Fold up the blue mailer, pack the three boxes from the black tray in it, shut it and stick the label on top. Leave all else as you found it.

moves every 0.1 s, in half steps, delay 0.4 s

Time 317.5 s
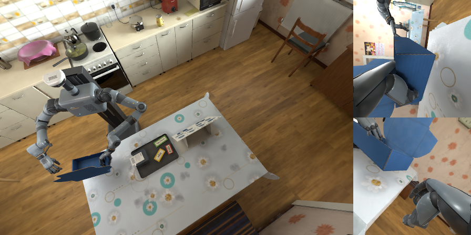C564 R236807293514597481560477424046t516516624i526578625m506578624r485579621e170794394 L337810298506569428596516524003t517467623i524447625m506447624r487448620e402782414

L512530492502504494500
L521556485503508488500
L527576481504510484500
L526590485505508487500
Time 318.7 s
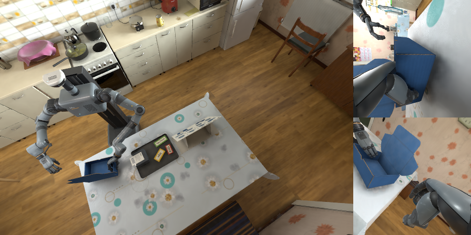C564 R236807294514597481560476424046t516516624i526578625m506578624r485579621e170794395 L343837293509570430599503516003t517467623i524447625m506447624r487447620e400785408

Lt500501500i500498500m500498500r500498500
L499498502t500501500i500498500m500497500r500497500
L498494504t500502500i500497500m500497500r500497500
L499480508t500507499i501487500m500490500r499491500
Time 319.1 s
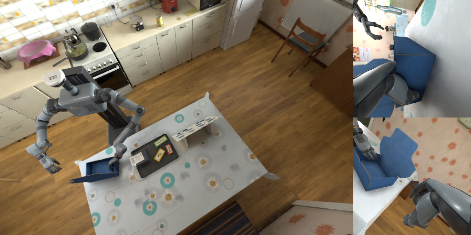C564 R236807294514597481560476424046t516516624i526578625m506578624r485579621e170794395 L343841294510570430599502516006t517469623i524446625m506446624r487447620e399786408

L498464516t500502500i501494499m500496500r500495500
L495448524t500505500i501492499m500492500r499491500
L493434527t500508500i501491499m500490500r499490501
L492422531t500514500i501486500m500486500r499486501
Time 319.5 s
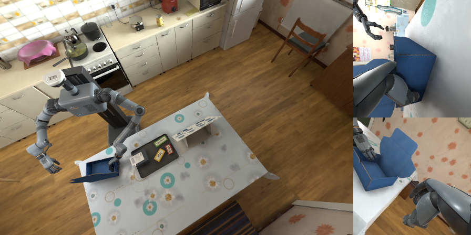C564 R236807294514597481560476424046t516516624i526578625m506578624r485579621e170794395 L343841294510570430599503516010t517470624i524444626m506444624r487444620e399786409

L490422535t500513500i501486500m500485500r499489500
L491440527t500507500m500490500r499490500
L495460517t500501500
L497480507
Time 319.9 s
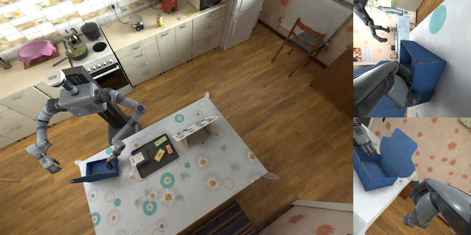C564 R236807294514597481560476424046t516516624i526578625m506578624r485579621e170794395 L342830298510570429599503516027t517477623i525433624m506434624r486433621e402782412

hold
hold
hold
hold
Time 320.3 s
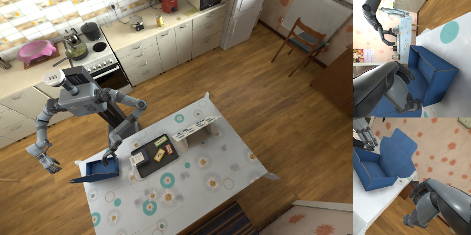C564 R235807294514597481560476424046t516516624i526578625m506578624r485579621e170794395 L340817304510570430599502516052t517488623i527420625m506419624r484420621e405776416

Lt500503501i500496501m500499501r500501500
Lt500511501i501488501m500492501r501515495
Lt500519500i502480500m500483501r503534478
Lt500521498i502481499m500478500r502536459
Li501490499m500482499r501522456
Lt500507498i501495498r500508472
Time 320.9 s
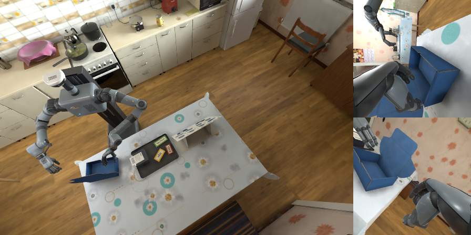C564 R236807294514597481560476424046t516516624i526578625m506578624r485579621e170794395 L340816305510570430599503516055t517489624i527417625m506418625r484420621e406776416

hold
Lr500501494
Lr500500496
Rt500499499i500501500
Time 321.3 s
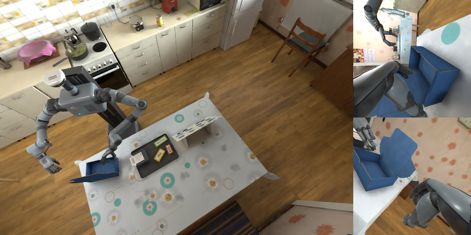C564 R236807294514597481560476424046t516516624i526578625m506578624r485579621e170794395 L340816305510570430599503516096t516511622i529397624m506395625r487459576e406776416

Rt500494500i501508501m500504501r500496499
Rt500484501i502517502m500513502r501481489
Rt501478500i502520500m500522501r503463467
Rt501478497i502516498m500523499r502468453
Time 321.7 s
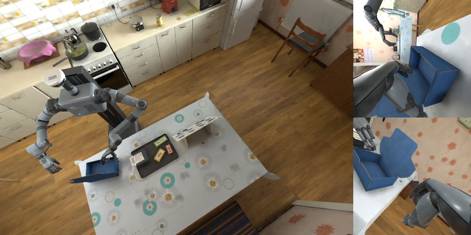C564 R236807294514597481560476424046t516516624i526578625m506578624r485579621e170794395 L340816305510570430599503516096t516512622i529394623m506393625r487460568e406776416

Ri501511497m500516498r501484460
hold
Rr500500492
hold
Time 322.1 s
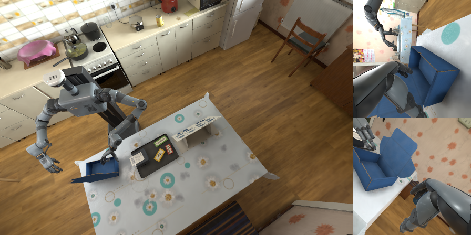C564 R236807294514597481560476424083t517497624i528597626m506596626r487548599e170794395 L340816305510570430599503516096t516512622i529394623m506393625r487460567e406776416

Rr500500499
hold
hold
hold
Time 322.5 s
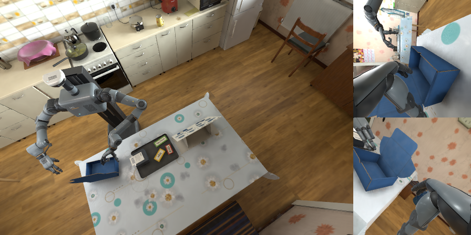C564 R236807294514597481560476424096t517487622i529606623m506607624r487540567e170794395 L340816305510570430599503516096t516512622i529394623m506393625r487460567e406776416

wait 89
L509500506501496503500t500490502i499510502m500505500
L518500509500490504500t500484502i499515502m500510500
L530502516503482508500t500485501i499515501m500512500
L542504524504474512500t500495500i500505500m500512500
L550504527505470515500t500497500i500503500m500505500
L552504527505468515500t501492500i500504500m500503500r500500499
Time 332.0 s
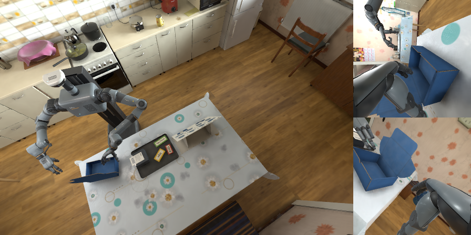C564 R235807294514597481560476424096t517487622i529606623m506607624r487540567e170794395 L341816305510571430598504518093t516507623i529400624m506396625r487460567e406776417

L552504527506468513500t500498500i500502500m500502500e491524555
L552506527506468513500t500497500i500501500e489526554
L552504527505468515500t500503500i500499500m500503500
L552504527505468515500t500502500
